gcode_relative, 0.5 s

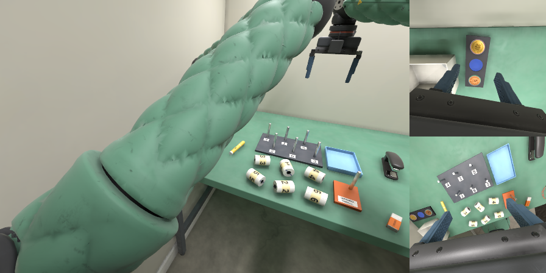R 907 116 338, 0 0 -100, 0 -100 0, 110. L 781 579 134, 0 0 -100, 100 -5 0, 70. Camera 136 58 470, 68 53 -50, 61 -79 -1

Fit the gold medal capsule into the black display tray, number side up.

M2
